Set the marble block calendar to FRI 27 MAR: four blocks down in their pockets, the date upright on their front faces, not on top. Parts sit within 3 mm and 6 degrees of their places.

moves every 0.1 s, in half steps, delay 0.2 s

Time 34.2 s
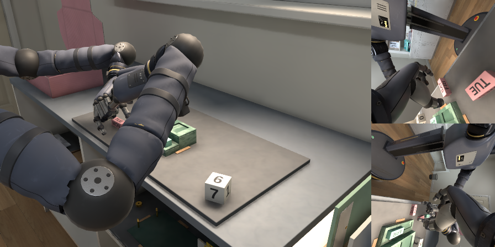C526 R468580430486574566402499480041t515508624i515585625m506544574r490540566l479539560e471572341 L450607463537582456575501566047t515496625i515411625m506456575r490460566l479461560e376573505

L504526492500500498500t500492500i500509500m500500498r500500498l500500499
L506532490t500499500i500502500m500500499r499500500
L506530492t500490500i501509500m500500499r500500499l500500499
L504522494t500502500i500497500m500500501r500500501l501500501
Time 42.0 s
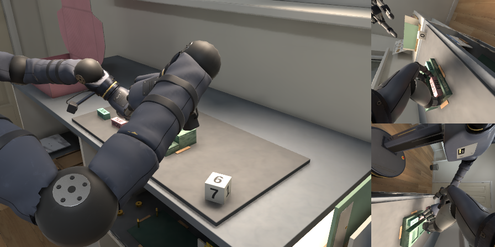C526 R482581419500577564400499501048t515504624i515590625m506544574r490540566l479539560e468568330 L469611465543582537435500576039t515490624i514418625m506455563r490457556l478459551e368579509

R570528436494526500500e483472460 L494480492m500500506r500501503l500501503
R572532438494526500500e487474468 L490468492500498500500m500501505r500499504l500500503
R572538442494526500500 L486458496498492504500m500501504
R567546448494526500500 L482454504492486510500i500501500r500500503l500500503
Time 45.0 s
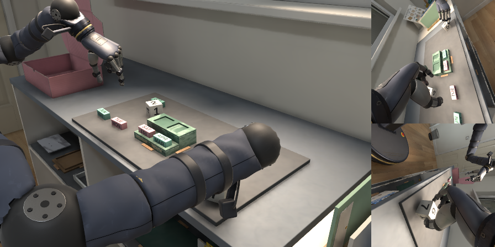C526 R515609397525582551410500545035t515512624i515581625m506544574r490540566l479540560e463567320 L444580483508598518409500541041t515492624i515415625m506457574r490460566l479461560e357566521

R500506500t500512500i500488500
Ri500488500
Rt500507500i500496500
R500500502t501506499i501493499m500500499r500500499l500500499
Rt501514497i502485496m500500497r500500497l501500497
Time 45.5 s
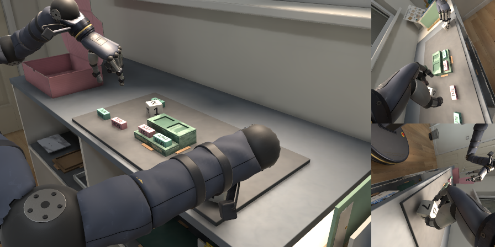C526 R515610397525582551410500545026t515518625i515574626m506543574r490540566l479539560e463567320 L444580483508598518409500541041t515492624i515415625m506457574r490460566l479461560e357566521

Rt502520495i503479494
R500500500m500500497r500500497l501501497
Rt502523495i503478495m500500497r500500497l501500497
Rm500500497r500500497l500500498
R500498500m500500497r500500497l500500498
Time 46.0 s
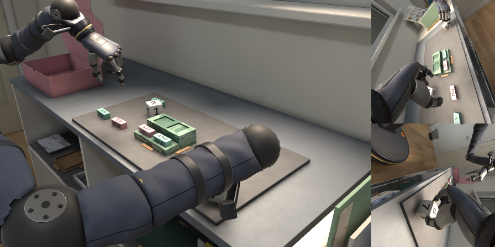C526 R515610398525582551411500545024t515519624i515573625m506544571r490540563l479539557e463567321 L444580483508598518409500541041t515492624i515415625m506457574r490460566l479461560e357566521

R500488500
R500476502i502478494m500500497r500501497l500501498
R496460514498504502500
R489448530498508504500m500500497l500501498
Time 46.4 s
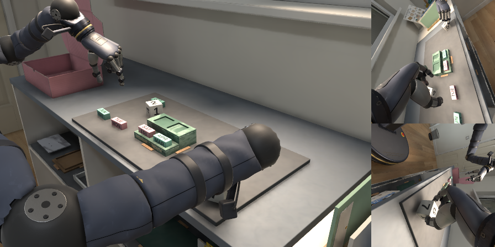C526 R515609398525582551410500545024t515519624i516573626m506544567r491540559l479539554e463567320 L445580483508598518409500541041t515492624i515415625m506457574r490460566l479461560e357566521

R478442557500512504500m500501498r499501499
R470446581500514504500e514496518
R465454595498516506500
R463462599498516506500m500501499r500501499l500501499
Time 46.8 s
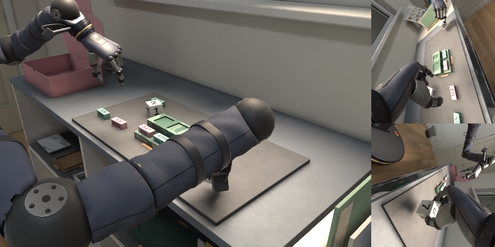C526 R512598406526583549414498550025t515519624i515573625m506544563r490541557l479541551e465565323 L444580483508598518409500541041t515492624i515415625m506457574r490460566l479461560e357566521

R461472603500516506500
R461478603500516506500
R461482603502516506500
R461488605502516506500
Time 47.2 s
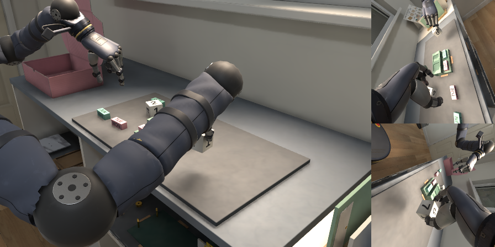C526 R504591428528585544420495560025t515519624i515573625m506545563r490542556l478542551e470569334 L444580483508598518409500541041t515492624i515415625m506457574r490460566l479461560e357566521

R461496605500516506500
R463504601500514506500
R470518583502514506500e506514556
R476528561502514506500
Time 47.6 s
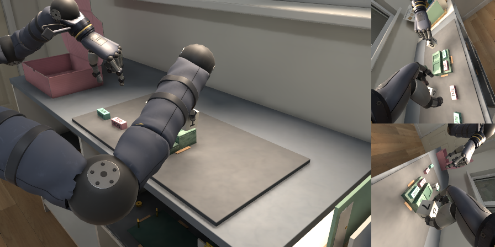C526 R496589450529587540428492569025t515519624i515573625m506545562r490542556l478542551e473573350 L444580483508598518409500541041t515492624i515415625m506457574r490460566l479461560e357566521

R487528534502510504500
R494524514
R498516504500502500500
hold
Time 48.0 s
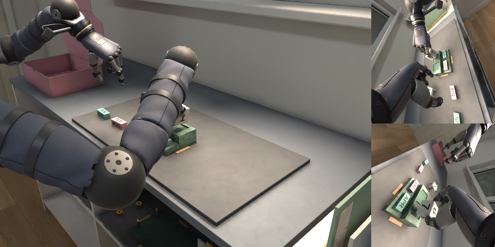C526 R492594461529588538434489575025t515519624i515573625m506545562r490542556l478542551e473575355 L444580483508598518409500541041t515492624i515415625m506457574r490460566l479461560e357566521

hold
hold
R500506498502500498500
R500514498502498498500
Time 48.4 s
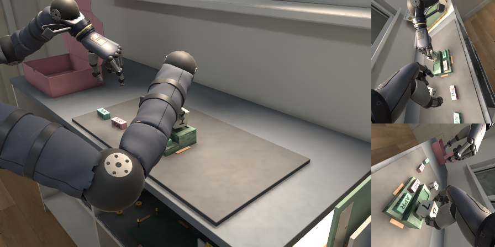C526 R491596462529588538435489575025t515519624i515573625m506545562r490542556l478542551e472576355 L444580483508598518409500541041t515492624i515415625m506457574r490460566l479461560e357566521

R500514500
R500508502
R502504504
R506502504
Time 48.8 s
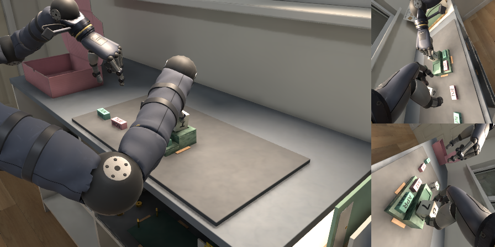C526 R491598462530587539434489575025t515519624i515573625m506545562r490542556l478542551e472578355 L444580483508598518409500541041t515492624i515415625m506457574r490460566l479461560e357566521

R508500502
R508500500
R506502498500500498500
R506504494500500494500
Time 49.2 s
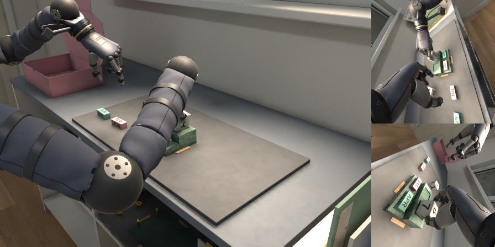C526 R492598462530587539434489574025t516519624i515573625m506545562r490542556l478542551e472577356 L444580483508598518409500541041t515492624i515415625m506457574r490460566l479461560e357566521

R500508494498500488500
R496510498498500482500
R492512500499500480500
R492514500498502482500
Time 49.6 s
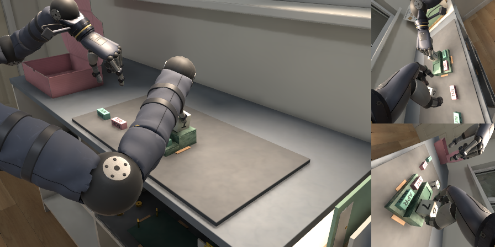C526 R492599462535585539433493574025t516519624i515573625m506545562r490542556l478542551e472577354 L444580483508598518409500541041t515492624i515415625m506457574r490460566l479461560e357566521

R494510500
R496508500498500496500
hold
hold
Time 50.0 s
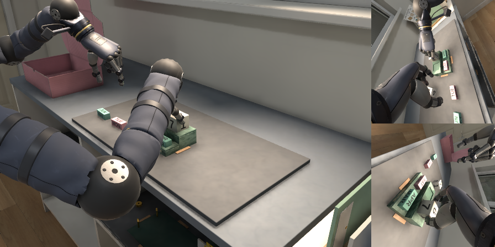C526 R491600462543581538434500575025t515519624i515573625m506545562r490542556l478542551e471578352 L444580483508598518409500541041t515492624i515415625m506457574r490460566l479461560e357566521

Rt500517496i502483496r500501500
R500502502t500506499i501494499
Rt500499500i500501500r500499500
Rt500498500i500502500r500499500
R500500500t500497500i500503500
R500498500t500497500i500504500
R498494498t500491500i500510500m500499505r500500503l501498502
R496488496t500493500m500498507r500499503l500498505
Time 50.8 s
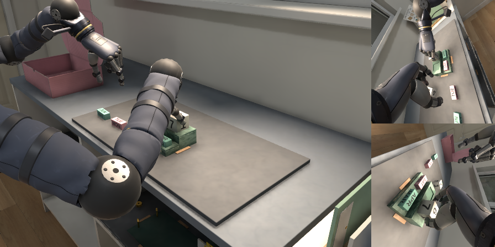C526 R491601462544582538433501575029t515516624i514576625m506545562r490542556l478542551e471578353 L444580483508598518409500541041t515492624i515415625m506457574r490460566l479461560e357566521

R492478494m500498507r500499507l500499504
R490470494500502502500m500500506l500499506
R490466494498506506500m500500505r500500504
R492466494492514510500r500500502
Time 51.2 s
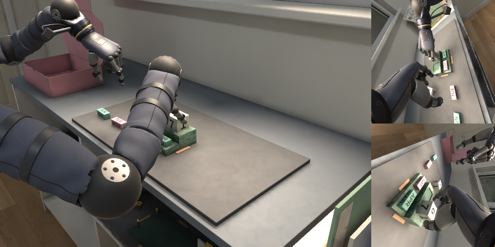C526 R490597461544582538434501575041t515508624i514585625m506543570r490540562l478540555e472576352 L444580483508598518409500541041t515492624i515415625m506457574r490460566l479461560e357566521

R490460492488520514500i501500500r500500502
R486454492488522518500l501500501
R488456492490522518500
R490466494490522516500
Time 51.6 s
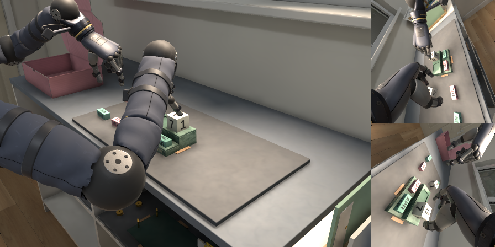C526 R488591459541586530440501580041t515508624i515585625m506543574r490540565l478539559e473573354 L444580483508598518409500541041t515492624i515415625m506457574r490460566l479461560e357566521

R494476496492516512500
R496484498496508508500
R498492498498504504500
hold
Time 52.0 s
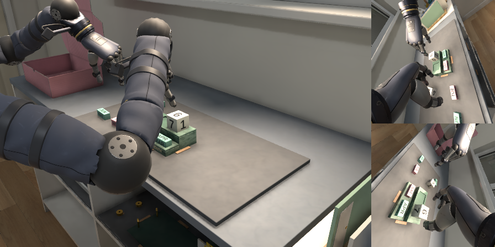C526 R486583457534592517454501589041t515508624i515585625m506543574r490540566l479539560e476569357 L444580483508598518409500541041t515492624i515415625m506457574r490460566l479461560e357566521

hold
hold
B500500505
B500500518
R498500502 L498500502500498500500 B500500536
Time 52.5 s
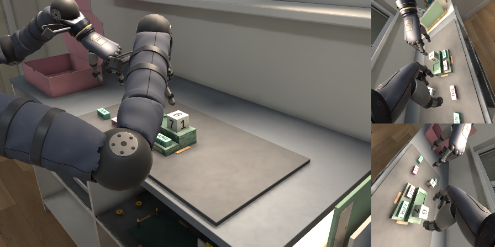C526 R485582457533593516455501589041t515508624i515585625m506543574r490540566l479539560e476569358 L444580483508598518409500541041t515492624i515415625m506457574r490460566l479461560e357566521

B500500552
R496500506 B500500561
B500500562
L498498500 B500500554
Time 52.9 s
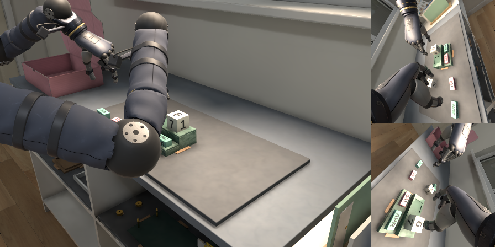C526 R479582469531593520446500584041t515508624i515585625m506543574r490540566l479539560e479569370 L436580492506598519405499531041t515492624i515415625m506457574r490460566l479461560e345566521

B500500540
B500500521
R503500497 L503500497
hold
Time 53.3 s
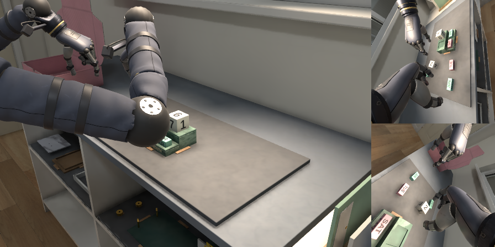C526 R464582491528593524433501574041t515508624i515585625m506543574r490540566l479539560e481569393 L418580505503598520401500515041t515492624i515415625m506457574r490460566l479461560e323566519

hold
L500500500
hold
hold
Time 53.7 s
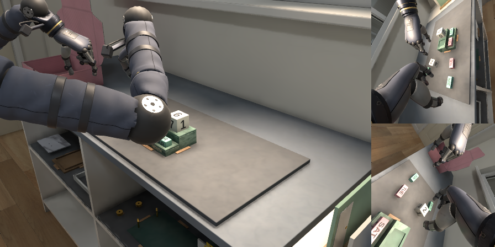C526 R465582491528593525433501574041t515508624i515585625m506543574r490540566l479539560e481569392 L418580505502598520401499515041t515492624i515415625m506457574r490460566l479461560e324566519

hold
R511500491496508505500 L513500504491494502500t500504500i500495500
R522498482491514510500 L529500509483486501500
R538498470489520516500 L548502514477482501500
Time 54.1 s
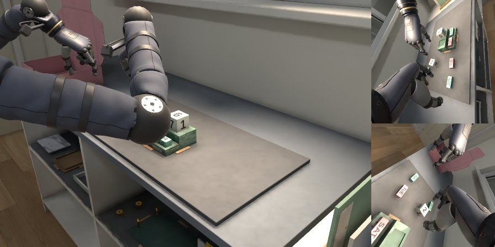C526 R465582491528593524433501575041t515508624i515585625m506543574r490540566l479539560e481569392 L418580505502598519401499515041t515492624i515415625m506457574r490460566l479461560e325566519

R552496459488524519500 L563506519475478501500t500502500
R564496448487526521500 L577510523473476500500
R570494441487528521500 L584514525471476500500
R573494438487528521500 L588520526471478498500
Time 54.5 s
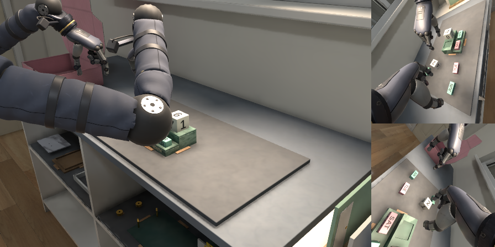C526 R472582484521597514444500583041t515508624i515585625m506543574r490540566l479539560e482567388 L427581508500600504400500502047t515496624i515411625m506457574r490460566l479461560e332566517

R573494438489526522500 L588524526472478496500
R573494436491526522500 L584530525473476494500
R571492438491526522500 L582534525473476492500
R560494447494524521500 L579542522471476491500
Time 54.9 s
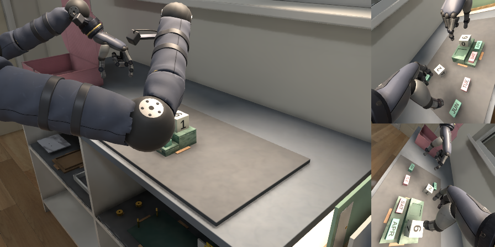C526 R489581469504600502464500593041t515508624i515585625m506543574r490540566l479539560e484564375 L448585513502598479401499484048t515497624i515410625m506457574r490460566l479461560e351565510

R548496458494522519500 L573550515472476489500e550496465
R536498471496516513500 L555554510476476491500e531500474
R522498482498508508500 L536548505480478490500e512508487
R509498490499504504500 L519536499486484492500e500514494
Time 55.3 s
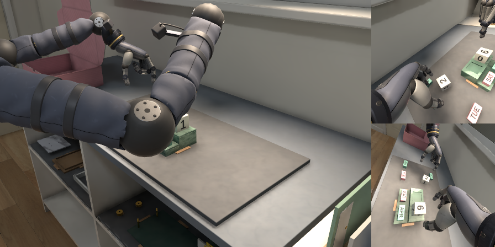C526 R499580459490599498479500598041t515508624i515585625m506543574r490540566l479539560e484562370 L463593516511592462405499469048t515497624i515410625m506457574r490460566l479461560e360564503

L507526498492490493500e498514501
L502512499
hold
L500500500500500500500
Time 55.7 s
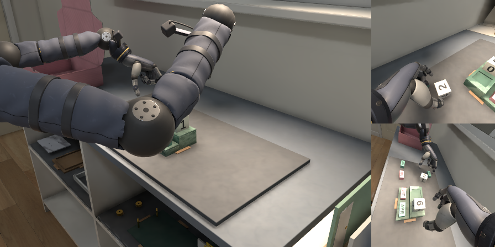C526 R502580457486599498483500599041t515508624i515585625m506543574r490540566l479539560e484561369 L469601516521586454409500458048t515497624i515410625m506457574r490460566l479461560e362566501

L500500500
hold
L500500500t500495500i500505500
L501512496
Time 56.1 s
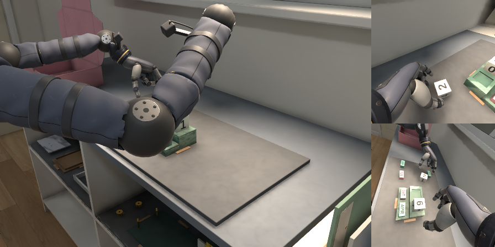C526 R502580457486599498483500599041t515508624i515585625m506543574r490540566l479539560e484561369 L469602516522586453409500458048t515497624i515410625m506457574r490460566l479461560e362566501

L502526494t500495500i500505500e500502500
L504532493t500495500i500504500e500498500
L504528495t500498500e500498500
L502522492t500491500i500509500m500500499r500500499l500500499
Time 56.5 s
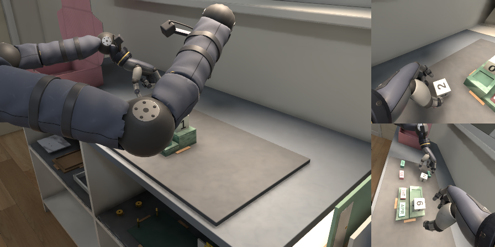C526 R502580457486599498483500599041t515508624i515585625m506543574r490540566l479539560e484561369 L469604515521586453409500458041t515492624i515415625m506457574r490460566l479461560e362567501

L501514496t500498500i500503500m500499500r500500501l500501500e500498500
L501506498t501489499i501510499m500500498r500500499l500500499e499496502
Lt500503500i500496500m500500501r500500501l500500501
Lt500504500
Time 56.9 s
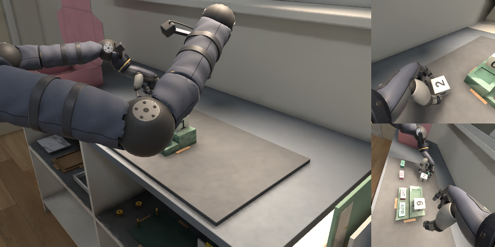C526 R502580457486599498483500599041t515508624i515585625m506543574r490540566l479539560e484561369 L470609514522586453409500458031t515485624i515423625m506456573r490460566l479461559e362566501

Lt499506500i499493500
Lt500495500i500505500
L501504498t500487500i500512500
L501506498t500487500i500512500
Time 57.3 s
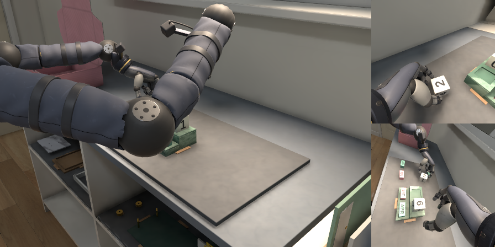C526 R502580457486599498483500599041t515508624i515585625m506543574r490540566l479539560e484561369 L470609514522586453409500458035t515488624i515419625m506457574r490460566l479461560e362566501

Lt500499500i500501500l500500499
Lt501492498i501508498m500500498r500500498l500500498
Lt501483496i502517496m500500497r500500497l501500497
Lt501479495i502520495m500500497r500500497
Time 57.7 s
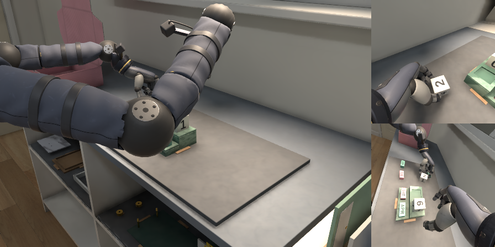C526 R502580457486599498483500599041t515508624i515585625m506543574r490540566l479539560e484561369 L470610514522586453409500458026t515482624i515425625m506456574r490460566l478461559e362567501

Lt501477495i502521495m500500497r500500497l501499497
Lm500500497r500500497
Lt502478495i503521495m500500497r500500497l500500498
Lm500500497r500500497l500500498
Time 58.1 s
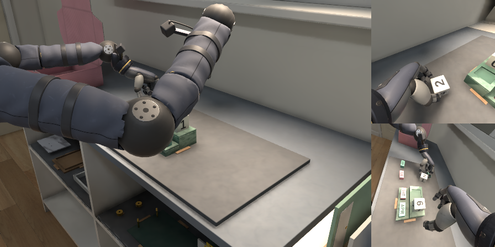C526 R502580457486599498483500599041t515508624i515585625m506543574r490540566l479539560e484561369 L470610513522586453409500458024t515480624i515426625m506456570r490460562l479460555e362567501

L500500500
L500490500m500500497r500499497l500499498e498486508
L501478498e497480511
L501472498508506502500m500500497l500499498e502470509
L502474494515514505500m500499498r499499499e510464503
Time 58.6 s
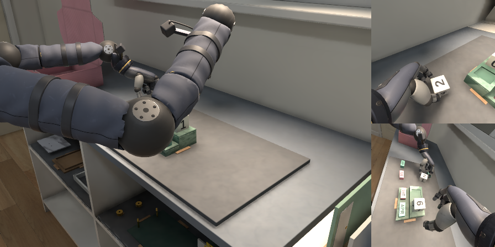C526 R502580457486599498483500599041t515508624i515585625m506543574r490540566l479539560e484561369 L470609513521586453409500458024t515480624i515426625m506456566r491460559l479460553e362566502

L503470489522520504500e514458502
L506468481525524506500e517454499
L507468475527524506500r500499499l500499499e516454496
L507472471527524506500e512462493
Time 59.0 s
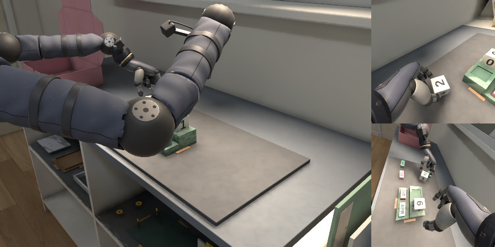C526 R502580457486599498483500599041t515508624i515585625m506543574r490540566l479539560e484561369 L470604512515591460406501466024t515480624i515426625m506456563r490458557l478459551e363559503

L505476470528524504500
L505476468529524502500
L506480466527524500500
L506480464528524498500
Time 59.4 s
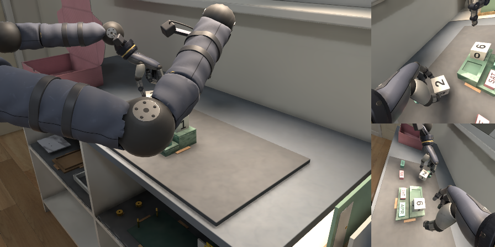C526 R502580457486599498483500599041t515508624i515585625m506543574r490540566l479539560e484561369 L472598507505598481401503486024t515480624i515426625m506455563r490458556l478458550e367549502

L506484464528524498500
L506484464528524496500
L505486464528522496500
L505488464527522493500
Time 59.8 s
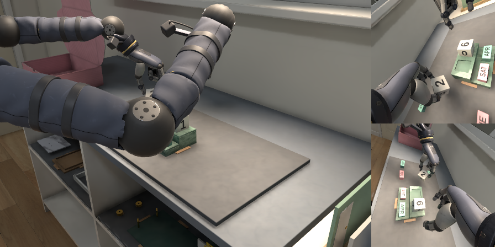C526 R502580457486599498483500599041t515508624i515585625m506543574r490540566l479539560e484561369 L473595501504600498400504502024t515480624i515426625m506455563r490458556l478458550e367546501

L505488462527522493500
L503490461528522492500
L503492461526524489500
L505494464524524488500
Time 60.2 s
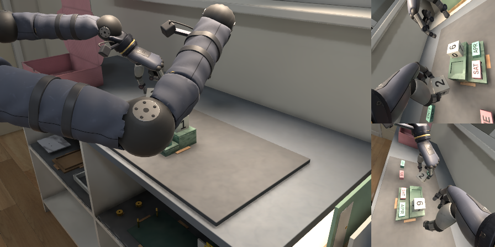C526 R502580457486599497483500599041t515508624i515585625m506543574r490540566l479539560e484561369 L475592493511597520403506522024t515480624i515426625m506455563r490458556l478458550e368542501

Re500500500 L503496463524522488500e498506501
Re500500500 L503498463525522487500e498516501
L503500463525522487500e495520503
L505500464524522484500e495524503
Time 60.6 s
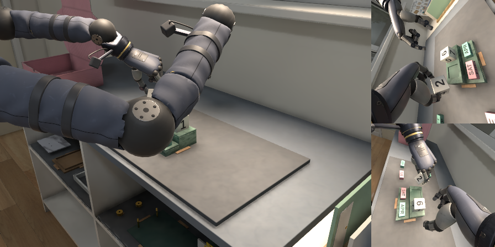C526 R502580457486599498483500599041t515508624i515585625m506543574r490540566l479539560e484561369 L476590485524591535409508540024t515480624i515426625m506455563r490458556l478458550e367543502

L503504463522522484500e495532503
L502508465522522484500
L503514468520522481500
L502520471521522479500
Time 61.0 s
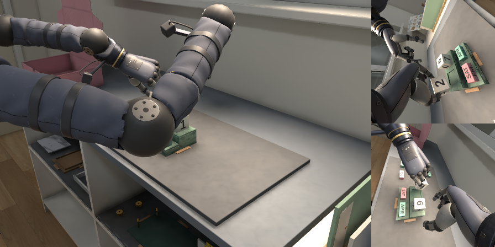C526 R502580457486599497483500599041t515508624i515585625m506543574r490540566l479539560e484561369 L477590479538581544416510554024t515480624i515426625m506455563r490458556l478458550e366547502

L498522479518520480500
L498522487516518482500e484542506
L497518495510512486500e484540504
L499510498507508492500e491524502
